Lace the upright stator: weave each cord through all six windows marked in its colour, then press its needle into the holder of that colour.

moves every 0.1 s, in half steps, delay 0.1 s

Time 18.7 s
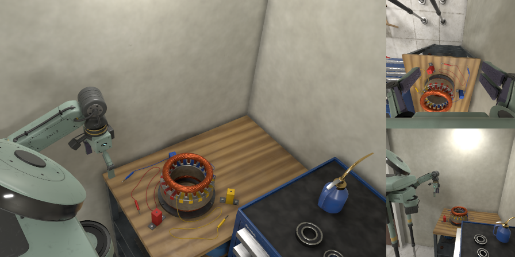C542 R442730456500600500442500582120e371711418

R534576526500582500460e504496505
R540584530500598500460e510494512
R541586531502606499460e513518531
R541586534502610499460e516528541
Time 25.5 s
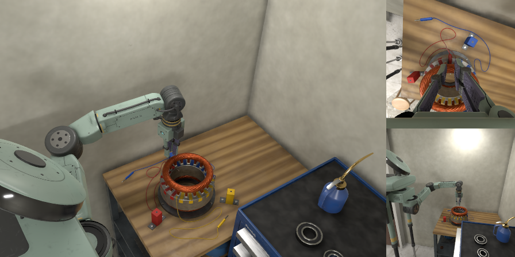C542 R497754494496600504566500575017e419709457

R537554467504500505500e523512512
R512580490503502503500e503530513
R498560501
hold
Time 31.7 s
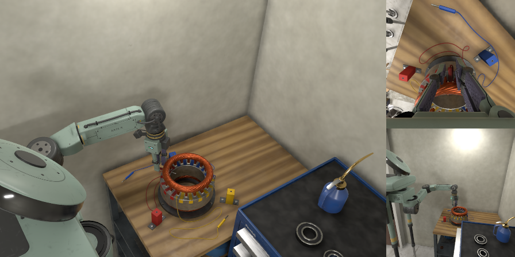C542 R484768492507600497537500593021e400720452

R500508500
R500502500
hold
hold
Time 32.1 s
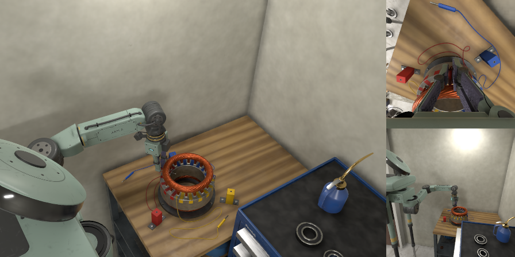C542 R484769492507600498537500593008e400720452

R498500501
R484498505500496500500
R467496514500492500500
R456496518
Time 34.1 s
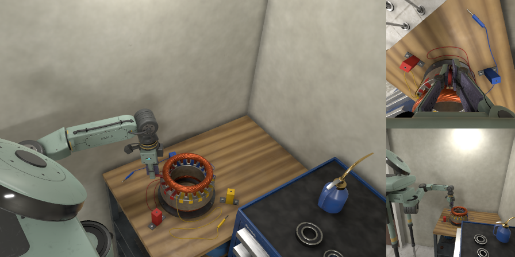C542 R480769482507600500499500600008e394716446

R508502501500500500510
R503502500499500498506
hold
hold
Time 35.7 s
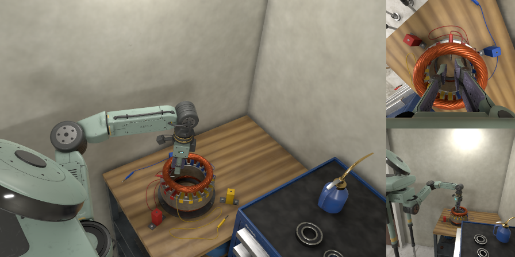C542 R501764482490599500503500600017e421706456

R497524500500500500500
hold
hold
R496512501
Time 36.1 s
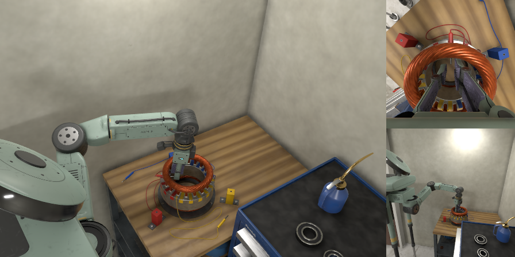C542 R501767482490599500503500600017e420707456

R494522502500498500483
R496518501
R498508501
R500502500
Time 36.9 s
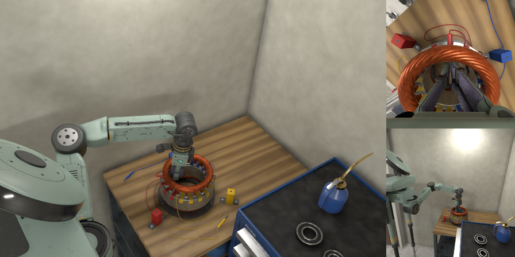C542 R500770482490599500502500600003e420709457

R539496497500508500500
R553496495500508500500
R554498497500502500500e550496511
R546500499500490500500
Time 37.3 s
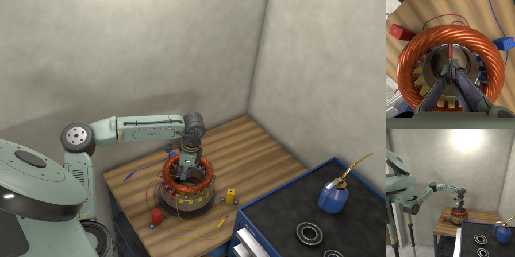C542 R510769481489599500506500600003e428709459

R534500501502480499500
R521500504502472499500
R509500505500466500500
R499500506500464500500
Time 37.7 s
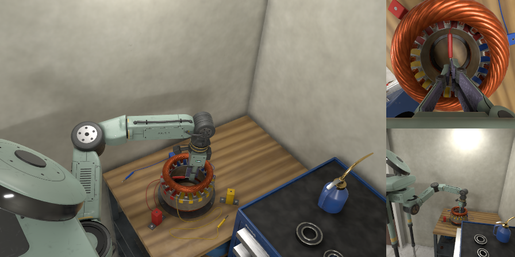C542 R515769482489599499487500599003e434709460

R495500504500468500500e496490495
R494500502500480500500
hold
R500500500
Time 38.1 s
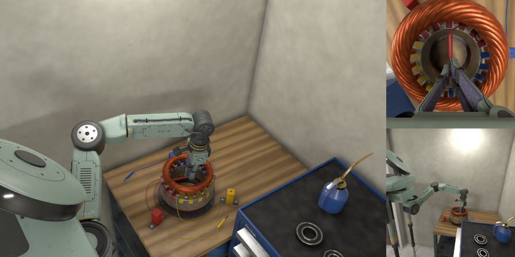C542 R514769482490599497472500596003e433708460

hold
hold
hold
R466500489e462520500
R434500479500498500500e429524496
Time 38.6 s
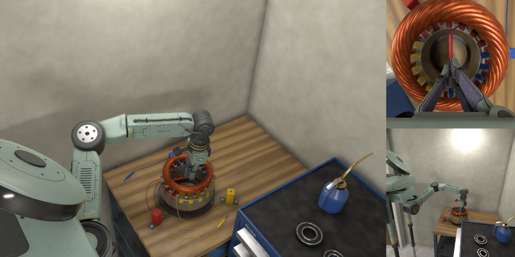C542 R512769482489599497472500596003e431709460

R430500477
R449500482
R474502490
R489502496498500501510
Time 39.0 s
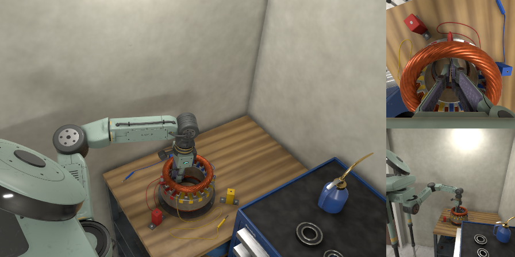C542 R501769478490599497471500596003e419711457

R497500500500500500507
hold
hold
R503496500
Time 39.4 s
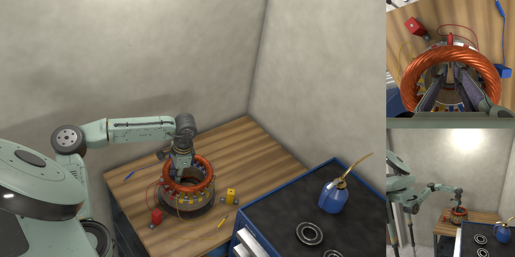C542 R500769478490599497471500596013e419711457

R507470502
R508442504e512474493
R500430500500500497500e499468486
R483436496502500493509e476474481
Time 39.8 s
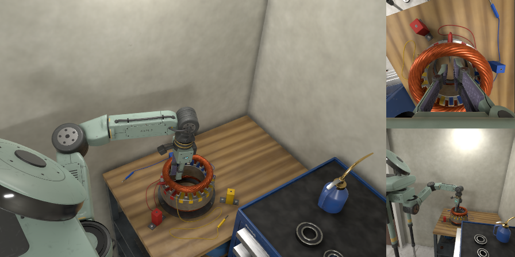C542 R501760478491600497471500596013e420707456

R454456488504498489500e438488471
R428480479503498487500e406502461
R419500473504498486500e396518456
R423518475504498486500e401530455
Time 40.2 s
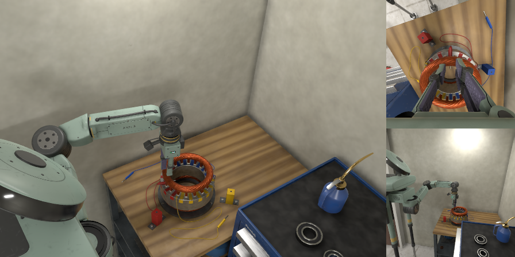C542 R489754474500600501470499595022e403706448

R452554485503498487500e428542471
R483578496501498492500e457548491
R500562500499500496500e484532503
Re494514502
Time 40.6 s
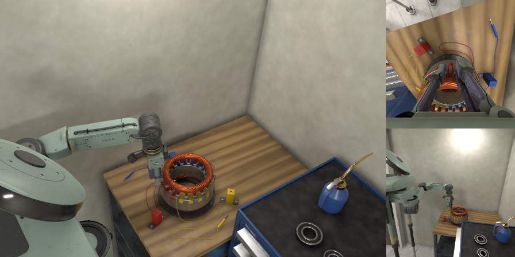C542 R483766472506600502469500595022e393715445

hold
hold
R503512500500502500500
R504520502500504500478
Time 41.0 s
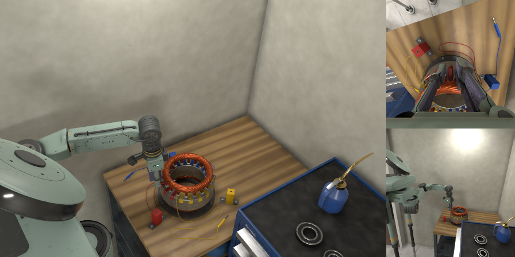C542 R483767472507600502470500595022e393715445

R503518500
R501508502
hold
hold
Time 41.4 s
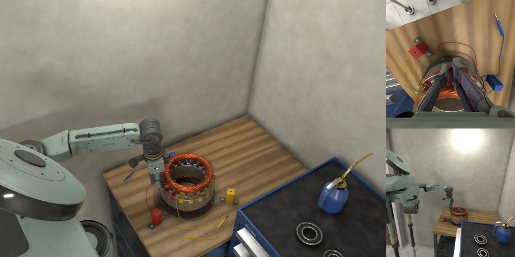C542 R483769473507600502471500596009e393717446

hold
R496500498
R484498493500494500500
R467496488500488500500
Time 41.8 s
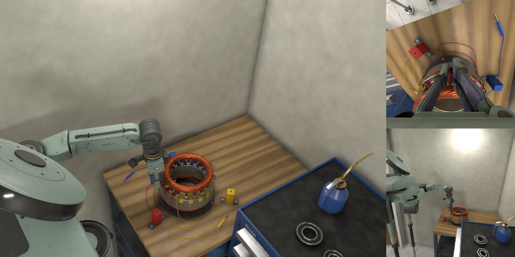C542 R483769472507600502471500596008e393717445

R453496484500490500500e461496465
R451498481500494500500e457498460
R463500474500490500500
R482500466498480501500
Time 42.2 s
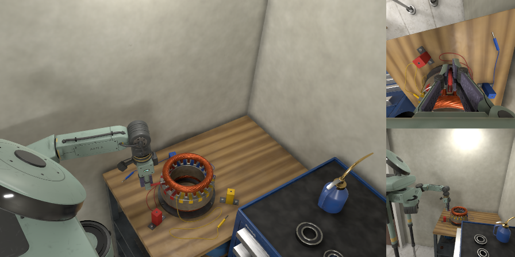C542 R473769468507600503463500593008e383716437

R500500456498472501500
R513500450500464500500
R527500454500464500500
R529500463498468501500
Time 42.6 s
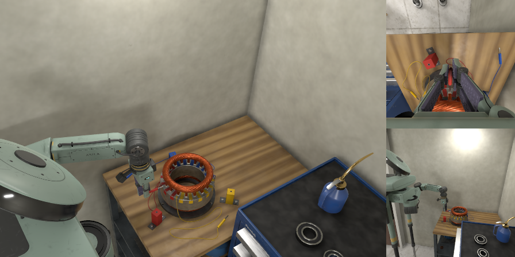C542 R475769458506600505442499582008e384712435

R521500478497480500500e516494513
hold
hold
R500500500
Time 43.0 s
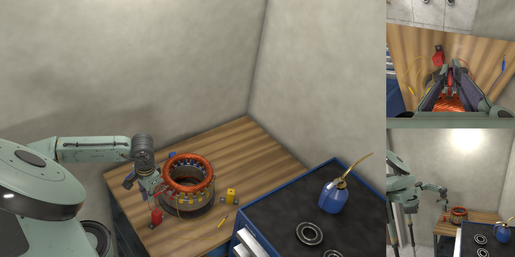C542 R478769456505600504435500576008e385711437

hold
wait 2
R502500499
hold
hold
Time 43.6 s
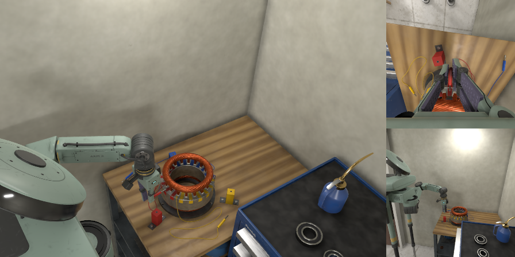C542 R478769455505600504435500576008e386711437

hold
R524502519
R548502536
R552502538501502502500
R537500529
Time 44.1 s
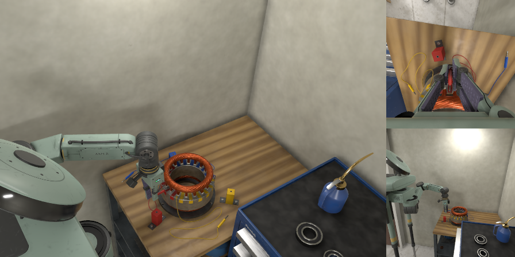C542 R482769459505600503435501576008e390711441

R518500516
R508502506502500499510
R504502502502500499506
hold
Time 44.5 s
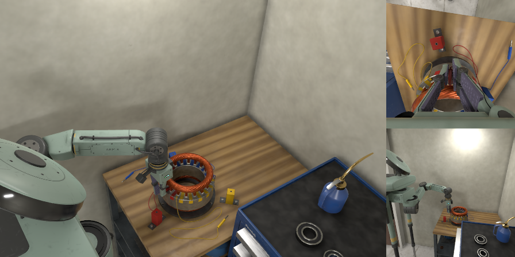C542 R488769463505600505436500577010e396711445

hold
R499494498
R496470498e497510503
R495444497e500508503
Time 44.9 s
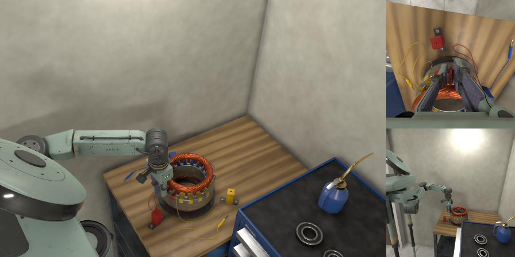C542 R488768463505600505436499577014e395712445

R501432502495500504500e515488506
R512438511494502508503
R537458529492502512500
R560482544492502512500
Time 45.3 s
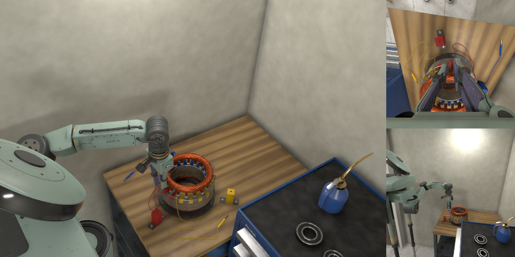C542 R489755464502600502436500577015e402708449

R569502552492502512500e597490542
R567520551492504509500e593500538
R541554531494502508500e558520530
R515580511497502505500e522534521
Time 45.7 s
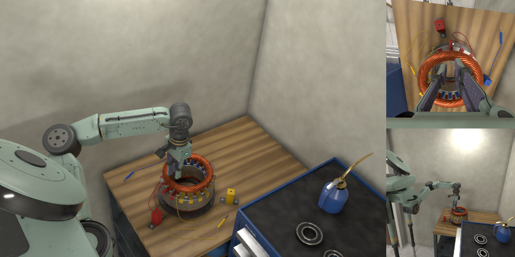C542 R503757475494600495438500578017e420709457

R498562501
hold
R500502500500500500500
R500500500
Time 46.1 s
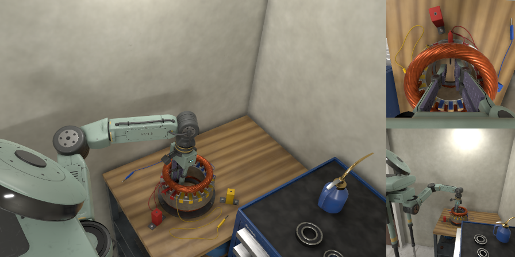C542 R503767475492599494439500579017e420712458

hold
hold
hold
R499510498500498500500
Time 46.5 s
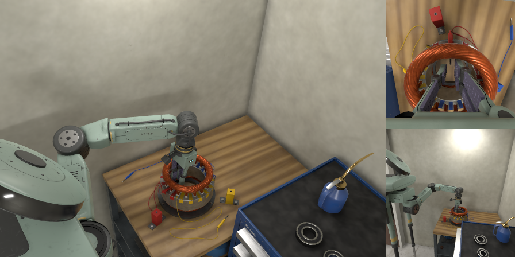C542 R503767475492599494439500579017e420712458

R497520497500498500483
R496518498
R497510500
hold
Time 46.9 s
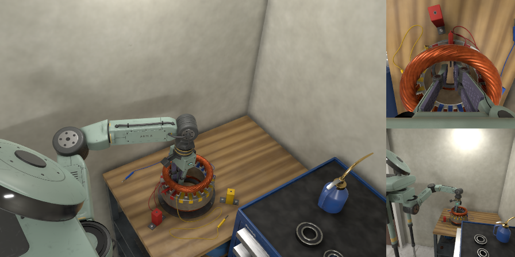C542 R502770475492599493438500578009e419714458

hold
hold
R504500502
R516498513500504500500
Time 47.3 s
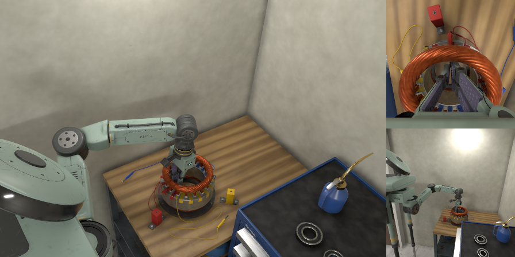C542 R502770475492599493438500578003e419714459

R529496523500508500500
R541496531e546498512
R545498533502500499500
R537498529502490499500
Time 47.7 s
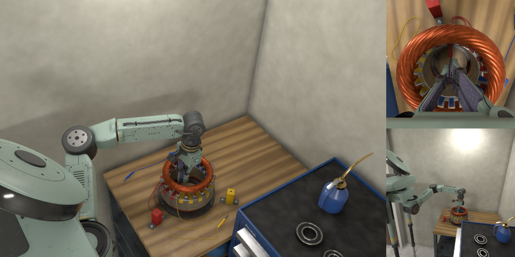C542 R510769481491599493440500580003e428714461

R525500524502480499500
R513500515502472499500
R503500510500466500500
R498500504500464500500e496490495
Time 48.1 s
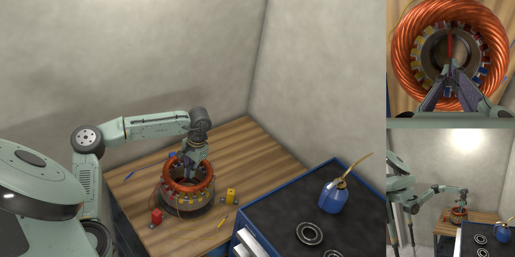C542 R513769485493599492426500568003e432715462

R494500499500468500500
R495500497500480500500
hold
R500500500
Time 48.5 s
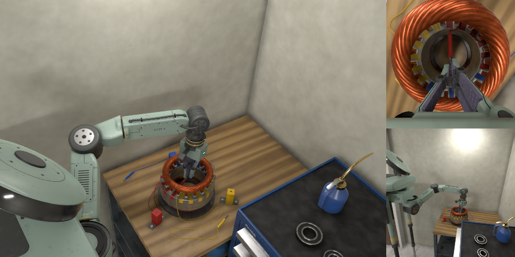C542 R512769484494599491417500555003e430713461

hold
R496500495
R480500470
R464500444
R462500441e453486484
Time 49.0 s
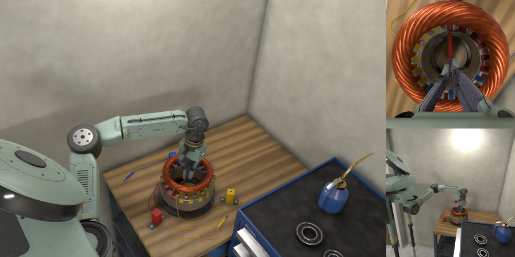C542 R511769482494599491417500555003e428713461

R470500454
R485500476
R494502489498500501510
R499502498498500501507
